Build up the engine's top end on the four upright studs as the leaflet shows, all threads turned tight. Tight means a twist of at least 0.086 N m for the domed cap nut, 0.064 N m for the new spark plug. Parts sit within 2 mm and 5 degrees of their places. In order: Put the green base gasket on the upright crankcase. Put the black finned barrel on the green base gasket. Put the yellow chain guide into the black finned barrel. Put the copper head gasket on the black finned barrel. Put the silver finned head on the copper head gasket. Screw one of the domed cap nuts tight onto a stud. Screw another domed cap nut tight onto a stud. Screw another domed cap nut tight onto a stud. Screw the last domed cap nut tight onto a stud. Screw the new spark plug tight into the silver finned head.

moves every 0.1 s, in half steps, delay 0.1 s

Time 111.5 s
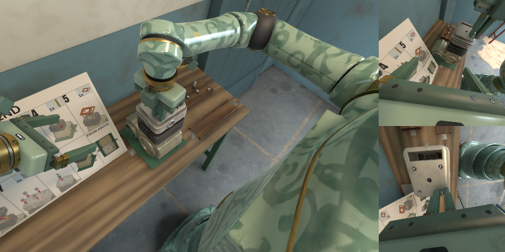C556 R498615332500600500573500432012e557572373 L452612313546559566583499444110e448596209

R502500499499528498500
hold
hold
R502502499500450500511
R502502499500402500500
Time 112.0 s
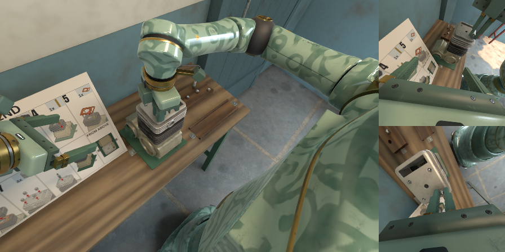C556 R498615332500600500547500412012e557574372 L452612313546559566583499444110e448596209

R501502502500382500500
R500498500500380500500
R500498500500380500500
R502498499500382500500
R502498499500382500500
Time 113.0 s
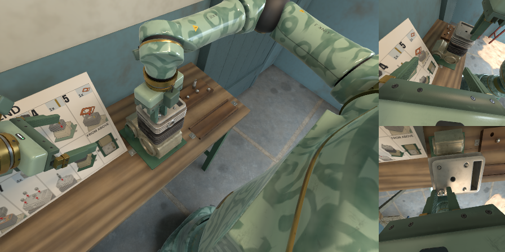C556 R498615332500600500554500584023e557558374 L452612313546559566583499444110e448596209

R502498499500380500500
R502500499498382501500
R500498500498380501500
R500498500500382500500
R500498500500380500500
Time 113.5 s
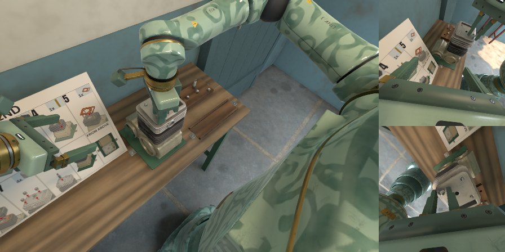C556 R498615332500600500450500587023e558551373 L452612313546559566583499444110e448596209

R502500499500380500500
R502500499500380500500e502490499
R500498500500380500500
R501498502500380500500
R500498500500380500500
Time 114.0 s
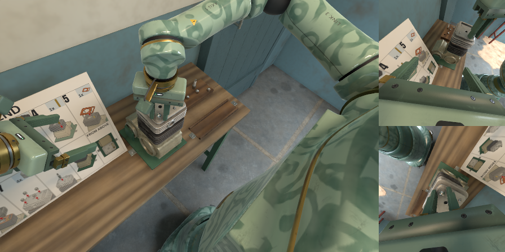C556 R498615332500600500400500496023e557547372 L452612313546559566583499444110e448596209

R502498499500380500500
R502500499500390500500
R502500499500428500500
hold
hold
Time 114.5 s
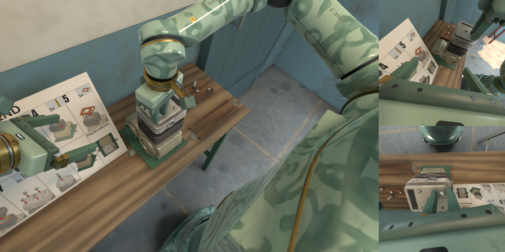C556 R498615332500600500446500416023e557542371 L452612313546559566583499444110e448596209

hold
R500498500500548500484
R500498500500596500500
R502500499500618500500
R503500501500620500500
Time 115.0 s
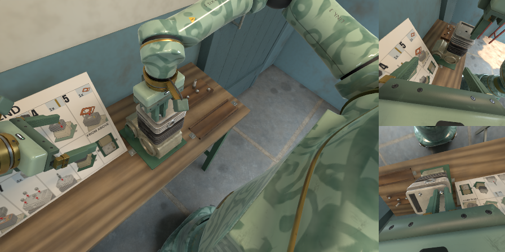C556 R498615332500600500422500437013e557543371 L452612312546559566583499444110e448596209

R503500501500620500500
R502500499500620500500
R502500499500620500500e501526506
R502500499500620500500
R502500499500620500500
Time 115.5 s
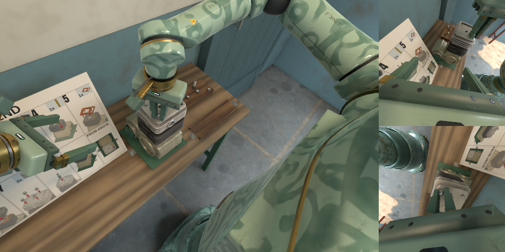C556 R498615332500600500408500540012e557548372 L452612313546559566583499444110e448596209

R502500499500620500500
R502500499500620500500
R502500499500620500500
R500500500500620500500
R500500500500620500500
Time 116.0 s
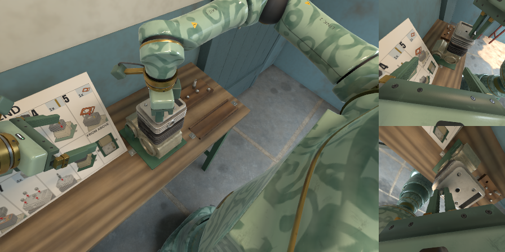C556 R498615332500600500493500600012e557554373 L452612312546559566583499444110e448596209

R500500500500620500500
R500500500500620500500e502534503
R501500502501618502500
R501500502501618502500
R501500502500620500500
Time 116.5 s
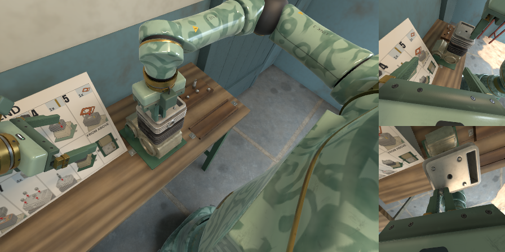C556 R498615332500600500585500552012e558561374 L452612312546559566583499444110e448596209

R500500500500620500500
R500500500500620500500
R500500500500620500500
R503500501500620500500
R503500501501612502500e500540493
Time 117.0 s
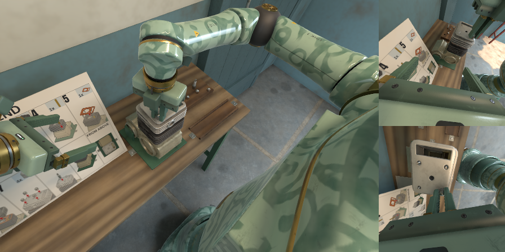C556 R498615332500600500586500449012e557569373 L452612312546559566583499444110e448596209

R503500501500572500500
R502500499498528501500
hold
hold
R503502501500450500511
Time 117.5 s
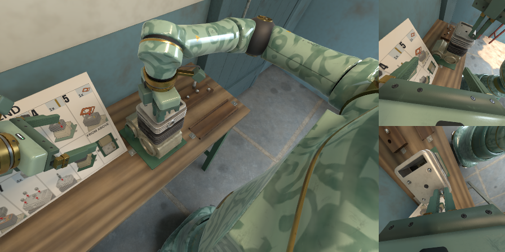C556 R498615332500600500547500412012e557574372 L452612313546559566583499444110e448596209

R503502501500402500500
R500500500500382500500
R499498498500380500500
R502498499500380500500
R502498499500382500500
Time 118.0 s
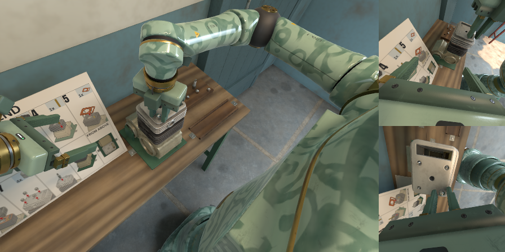C556 R498615332500600500595500470023e558568373 L452612313546559566583499444110e448596209

R500498500500380500500
R500498500500380500500
R502498499500380500500
R502500499500380500500
R502500499500380500500
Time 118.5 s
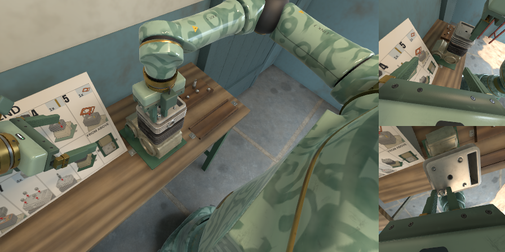C556 R498615332500600500571500571023e558559374 L452612313546559566583499444110e448596209

R500498500501380502500e503482501
R500498500499382503500
R503500501500382500500
R500498500500382500500
R500498500500380500500
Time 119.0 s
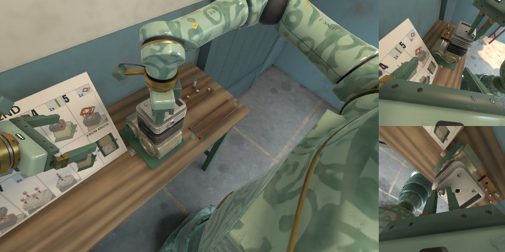C556 R498615332500600500470500595023e558553373 L452612313546559566583499444110e448596209

R500498500500380500500
R502498499500380500500
R502498499500382500500
R502500499500380500500
R500500500500380500500
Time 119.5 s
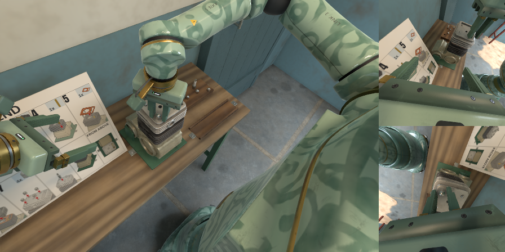C556 R498615332500600500402500518023e557547372 L452612313546559566583499444110e448596209

R500498500500380500500
R500498500500380500500
R502498499500388500500
R502498499500428500500
hold
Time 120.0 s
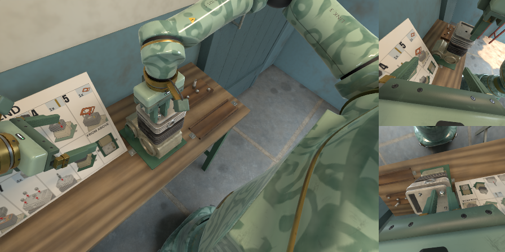C556 R498615332500600500437500422023e557542371 L452612313546559566583499444110e448596209

R502500499500496500500
hold
R500500500500508500484
R500500500500548500500
R500500500500594500500e501518506
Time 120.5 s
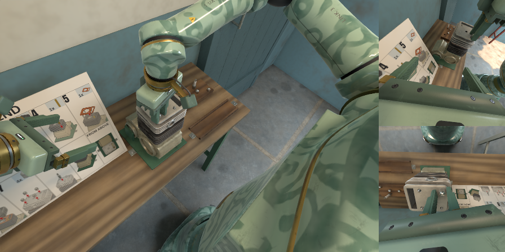C556 R498615332500600500446500416021e557542371 L452612313546559566583499444110e448596209

R503500501500616500500
R503500501500620500500
R503500501500620500500
R503500501500620500500
R503500501500620500500
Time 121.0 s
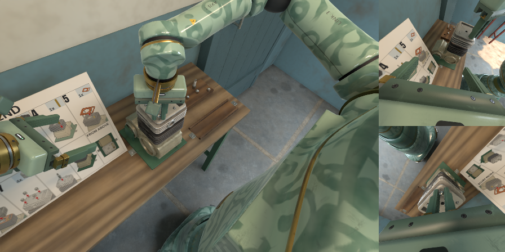C556 R498615332500600500400500497012e557546372 L452612312546559566583499444110e448596209

R503500501500620500500
R503500501500620500500
R502500499500620500500
R502500499500620500500e500532504
R502500499500620500500
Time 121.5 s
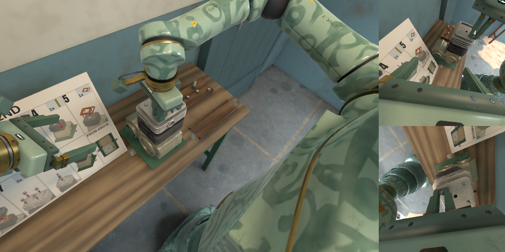C556 R498615332500600500451500587012e557551373 L452612312546559566583499444110e448596209

R503500501498620501500
R503500501498620501500
R503500501500618500500
R502500499499618498500
R502500499499620498500
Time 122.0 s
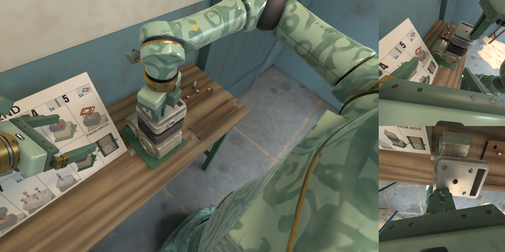C556 R498615332499600500555500583012e558558374 L452612312546559566583499444110e448596209

R502500499500620500500
R503500501500620500500
R503500501500620500500
R502500499500618500500
R502500499500618500500
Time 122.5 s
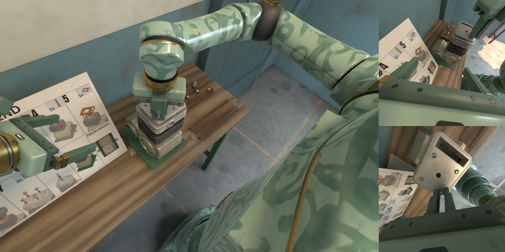C556 R498615332500600500599500489012e558565374 L452612312546559566583499444110e448596209

R502500499500618500500
R502500499500612500500e500538493
R502500499498572501500
R502500499498528501500
hold
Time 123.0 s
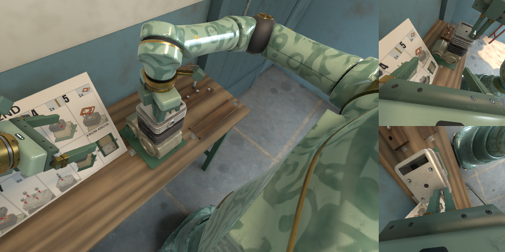C556 R498615332500600500549500413012e557573372 L452612313546559566583499444110e448596209

hold
R503500501500450500511
R503500501500402500500
R500498500500382500500
R499498498500380500500
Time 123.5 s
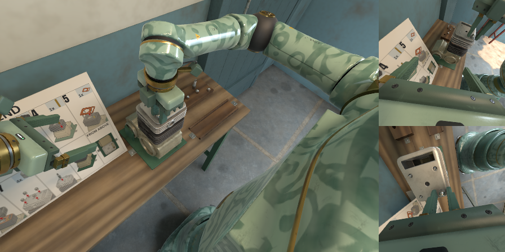C556 R499616332500600500574500433023e558571373 L452612313546559566583499444110e448596209

R500498500500380500500
R502498499500380500500
R502498499500382500500
R500498500500380500500
R500498500500380500500e500478500
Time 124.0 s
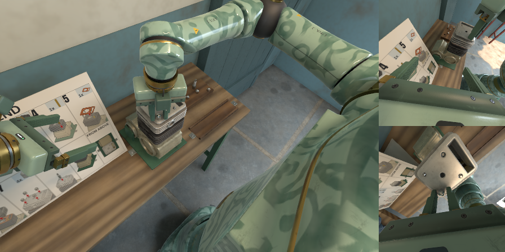C556 R498615332500600500594500534023e558562374 L452612313546559566583499444110e448596209

R500498500500380500500
R502500499500380500500
R502498499500380500500
R502500499500380500500
R502498499498380501500
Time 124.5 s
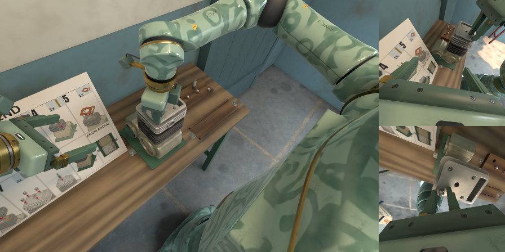C556 R498615332500600500513500599023e557555373 L452612313546559566583499444110e448596209

R502498499498380501500
R500498500500380500500
R500500500500380500500
R500498500500382500500
R502498499500382500500
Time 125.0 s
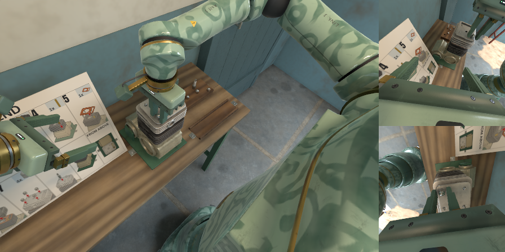C556 R498615332500600500418500557023e557548372 L452612312546559566583499444110e448596209

R502498499500380500500
R500500500500380500500e502490499
R501500502500380500500
R501498502500380500500
R502498499500388500500
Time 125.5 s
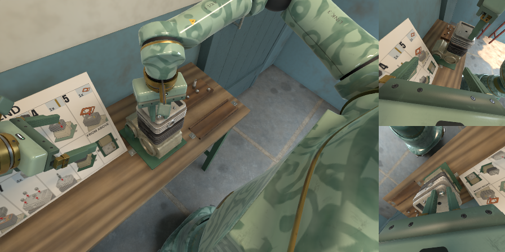C556 R498616332500600500411500454023e557544371 L452612313546559566583499444110e448596209

R501500497500428500500
hold
R500498500500496500500
hold
hold
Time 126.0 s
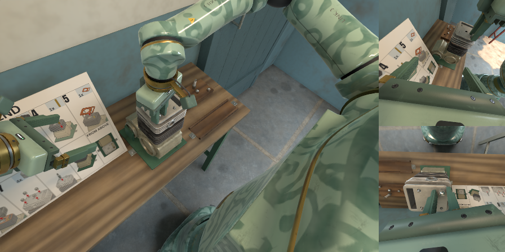C556 R498615332500600500448500415023e557542371 L452612313546559566583499444110e448596209

R500500500500544500484
R500500500500588500500
R503500501500610500500
R503500501500610500500
R502500499500608500500
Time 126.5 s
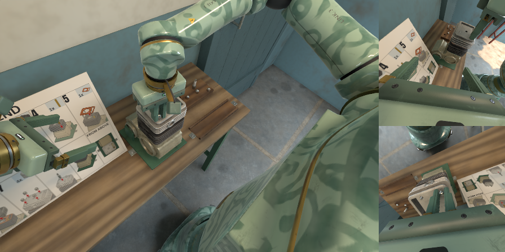C556 R498615332500600500413500451012e557544371 L452612312546559566583499444110e448596209

R502498499500608500500
R502498499500608500500
R502498499500608500500e500520504
R502498499500610500500
R502498499500610500500
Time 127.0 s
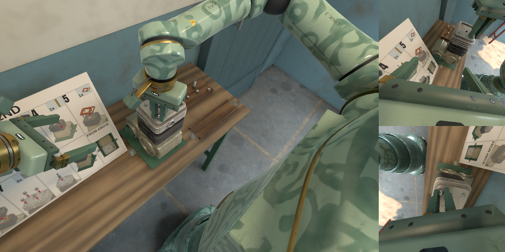C556 R498615332500600500411500546012e557548372 L452612313546559566583499444110e448596209

R502498499500608500500
R502498499500606500500
R500498500500588500500
R500498500500572500500
R500498500500562500500
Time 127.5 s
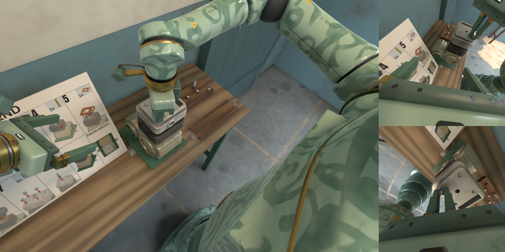C556 R498615332500600500485500599012e557552373 L452612313546559566583499444110e448596209

R500498500501560502500
R500498500501560502500
R500498500500560500500e502520503
R500498500500560500500
R500498500500558500500
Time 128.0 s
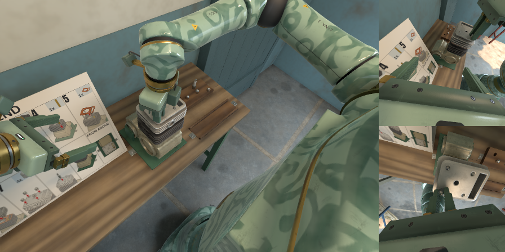C556 R498615332500600500540500592012e557556374 L452612312546559566583499444110e448596209

R501498502500558500500
R501498502500560500500
R501498502500560500500
R501498502501560502500
R501498502501562502500
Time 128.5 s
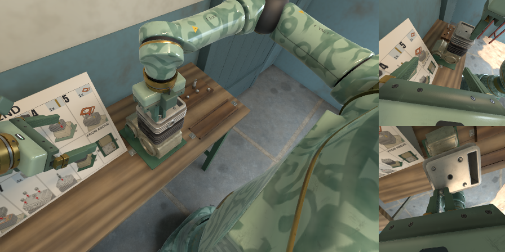C556 R498615332500600500581500558012e558560374 L452612312546559566583499444110e448596209

R501498502500558500500
R502500499500480500500
hold
hold
hold
